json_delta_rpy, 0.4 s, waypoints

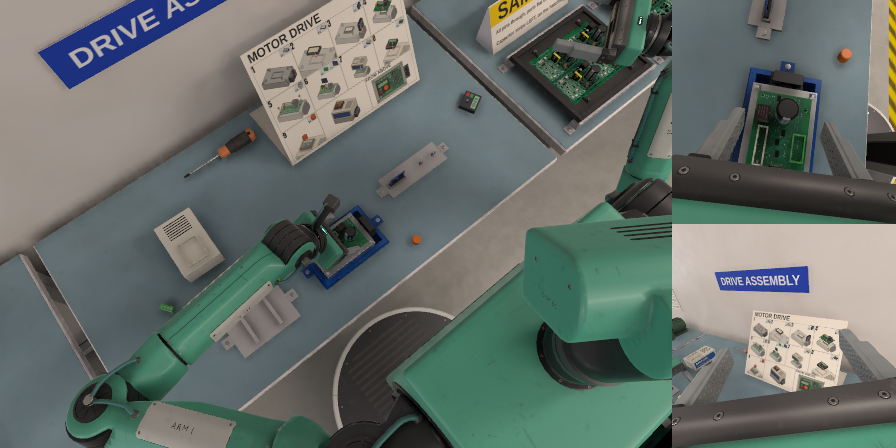R 408 -473 416, 84 54 -7, 54 -84 5, 110. L 420 13 99, 0 -59 -80, -100 0 0, 79. Base. Camera 174 228 1064, 27 -22 -94, -62 -79 1

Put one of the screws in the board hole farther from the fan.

{"right": {"position": {"x": 0.6, "y": 1.7, "z": -3.0}, "rotation": {"roll": -0.7, "pitch": 0.3, "yaw": 0.2}}, "left": {"position": {"x": 0.9, "y": 3.0, "z": 7.7}, "rotation": {"roll": 0.0, "pitch": 0.1, "yaw": 0.2}}, "base": {"forward": 0.0, "left": 0.1, "turn_left": 0.0}}
